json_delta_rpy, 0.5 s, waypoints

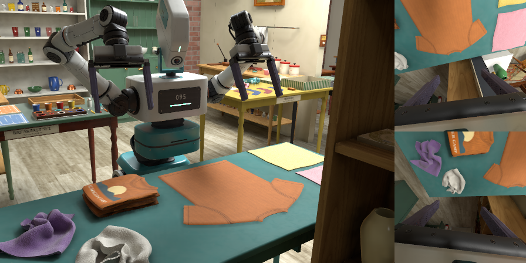R 511 -403 1132, 51 -13 -85, 25 97 0, 128. L 572 39 1131, 52 -5 -85, 10 99 0, 128. Base. Camera 1393 -784 1350, -78 55 -29, 57 82 2

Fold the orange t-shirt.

{"right": {"position": {"x": 0.1, "y": 0.3, "z": 0.0}}, "left": {"position": {"x": -0.2, "y": 21.5, "z": -34.2}, "rotation": {"roll": -5.5, "pitch": 4.4, "yaw": 13.4}, "grip": 0.69}, "base": {"forward": 0.2, "left": 0.1, "turn_left": 0.0}}
